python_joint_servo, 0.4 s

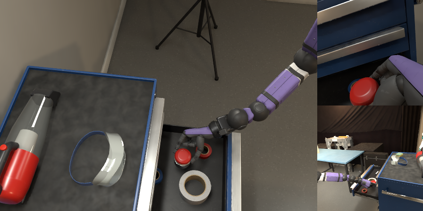R joints -48 -7 83 22 -14 73, 399 312 758, 34 75 -57, 91 -41 1, 31, tips 15 10 123, 16 80 123, 7 32 70, -8 29 64, -17 31 56. Torso joints 304. Camera 434 792 1848, 6 -53 -85, -99 -12 0
arm.servo_j([-0.830, -0.122, 1.452, 0.389, -0.241, 1.274])
arm.gripper.move(0.031)
arm.move_thumb(0.015, 0.010, 0.123)
arm.move_index(0.016, 0.080, 0.123)
arm.move_middle(0.007, 0.032, 0.070)
arm.move_ring(-0.008, 0.029, 0.064)
arm.move_little(-0.017, 0.031, 0.056)
torso.move(0.304)

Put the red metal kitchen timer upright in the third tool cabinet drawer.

arm.servo_j([-0.818, -0.068, 1.259, 0.371, -0.114, 1.321])
arm.gripper.move(0.016)
arm.move_thumb(0.018, 0.041, 0.115)
arm.move_index(0.018, 0.048, 0.117)
arm.move_ring(-0.008, 0.029, 0.063)
arm.move_little(-0.017, 0.031, 0.057)
